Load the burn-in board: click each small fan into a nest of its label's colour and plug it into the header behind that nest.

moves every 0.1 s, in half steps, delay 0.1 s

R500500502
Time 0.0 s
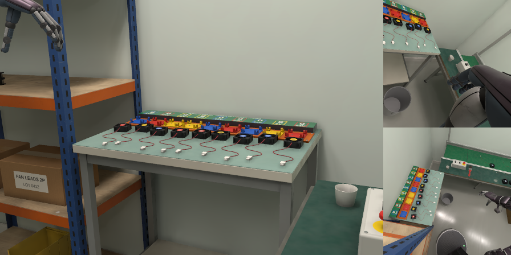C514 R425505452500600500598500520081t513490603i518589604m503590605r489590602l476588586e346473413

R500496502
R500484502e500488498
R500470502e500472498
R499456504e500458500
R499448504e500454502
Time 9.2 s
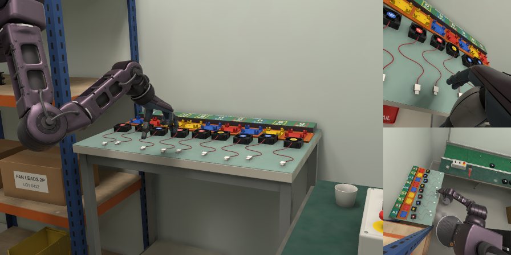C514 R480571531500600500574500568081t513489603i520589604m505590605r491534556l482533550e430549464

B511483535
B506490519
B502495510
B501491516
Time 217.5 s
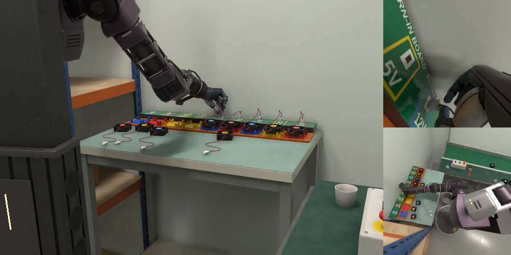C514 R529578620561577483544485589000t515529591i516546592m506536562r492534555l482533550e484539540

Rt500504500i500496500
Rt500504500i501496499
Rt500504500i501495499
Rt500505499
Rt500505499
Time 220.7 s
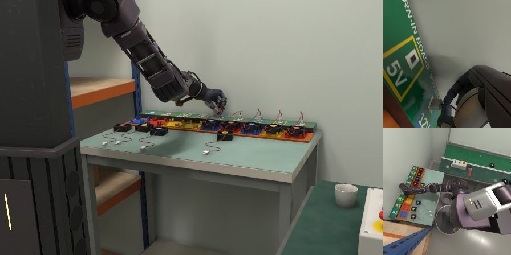C514 R528580621561577483544485589002t514529590i515550591m505537560r491535551l482533547e484539541

R498494500t500497500i499503500r500500502
R496492499l500500501
R485476501502500502500t500501500r500500502
R478460500501498506500i500500501
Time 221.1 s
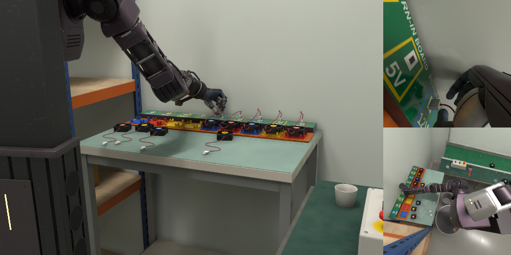C514 R528578621561577483544485589009t514524590i515555591m505537562r491535553l482533549e484539540

R481456492503492517500
R493464484503486527500r500500501
R502472478503482533500
R505474476503482535500i500500499r500499501
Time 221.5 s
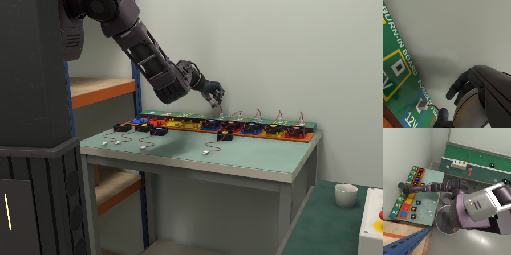C514 R525571619551585488539489591009t515525590i515555592m505537562r491534555l482533550e489539535

R504474472503484535500
R502472468503482535500e545486460
R504474460503482535500
R506476452503482533500
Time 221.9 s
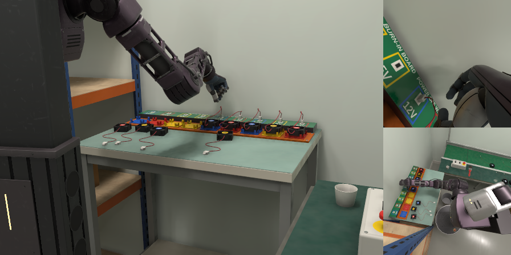C514 R525566614530595495529496595008t515525590i515555591m505537562r491533556l482533550e497537527

R506476440503484533500e545484440
R504476427503484533500e559470420
R506480409502486529500e567456399
R505484397502490523500e554458386
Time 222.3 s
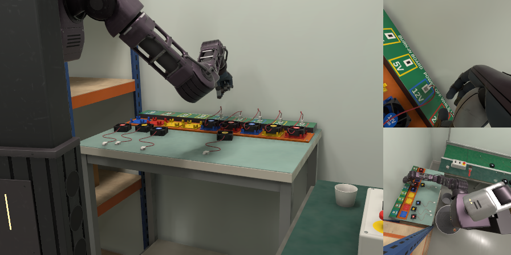C514 R526562601508600499519499598008t515525590i515555591m505537562r491533556l482533550e508532512

R504490389501494515500
R502498388
R501508394
R501514404
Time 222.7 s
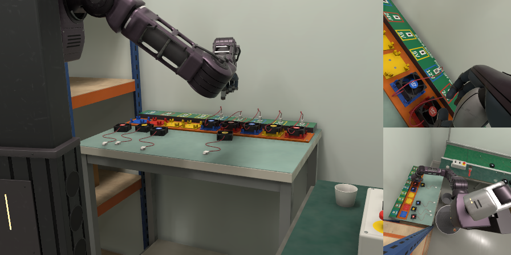C514 R527560580500600501515499599008t515525590i515555591m505537562r491533556l482533550e512527489

R503516425
R502516447
R501510476
R498506491
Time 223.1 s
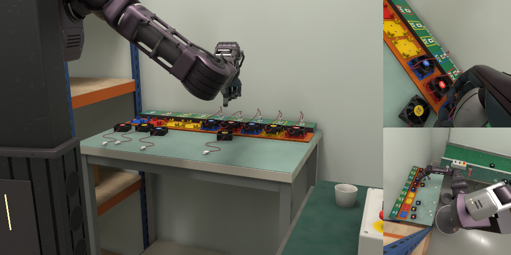C514 R528563566500600501515499599008t515525590i515555591m505537562r491533556l482533550e509526478

hold
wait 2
Rt500499501i500501502m500500501
Rt500494507i499508509m500501510
Rt500481513i500519513m499510527
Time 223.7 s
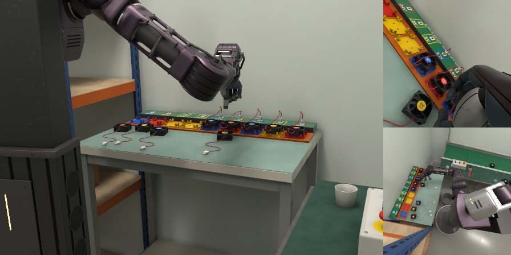C514 R528564565500600500515500599010t515524591i515556593m505536563r491533556l482533550e509526478

Rt500472512i503528510m499533539
Rt498473506i504522504m501550531
Ri505511500m501539514
Rt498492498i503506499m501524502
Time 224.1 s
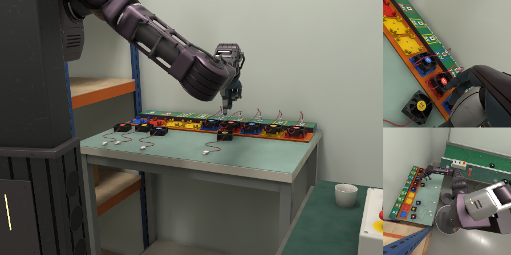C514 R528564565500600500515500599074t514494605i517585605m504575606r491533556l482533550e509526478

hold
hold
hold
R498510500e498514502
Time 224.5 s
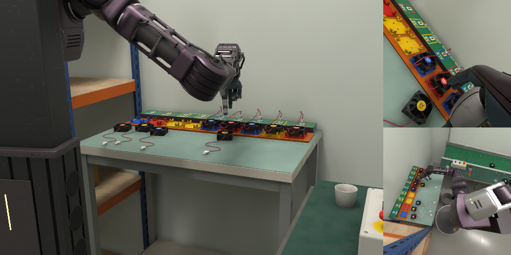C514 R528564565500600500515500599081t512489603i519590604m505590606r491533556l482533550e509526478

R498526500e498530502
R500536502e500540502
R500534502e502536500
R498520502
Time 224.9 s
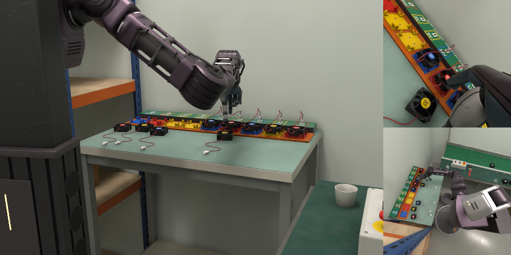C514 R528570565500600500515500599081t512489603i519590604m505590606r491533556l482533550e509533478

hold
hold
R498510500t500510501i500492501m500492499
R496522497500502500500i500488501m500488499
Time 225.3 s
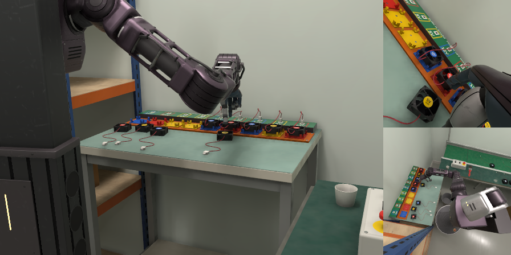C514 R528571565500600500515500599081t512492603i519587605m505588605r491533556l482533550e508534478

R496534497t500509501i501488501m500488500
R498540500t500506500i501495500m500494500
R498540508t500505500i500499500m500499500
R501532516t501511501i500497500m500496500r500500499l500500499
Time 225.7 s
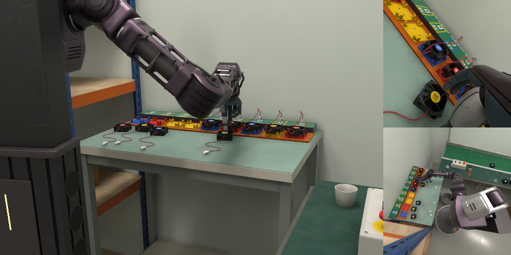C514 R528579565500600500516500599062t512502604i520576606m505577605r491533556l482533550e506537479

R501520525t500501500i500499500m500499500r500501500l500500501
R502512529l500500501
R502512523
R502518513t500498500
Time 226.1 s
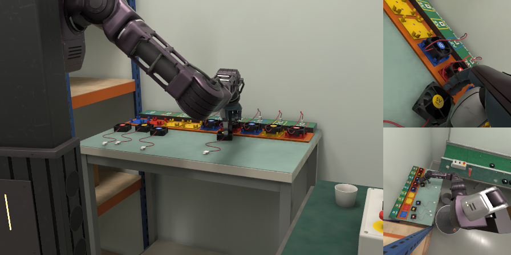C514 R528582570500600500516500599059t512504604i520575606m505576605r491534556l482533550e506538484

R499516504r500499500
R498510502
hold
hold
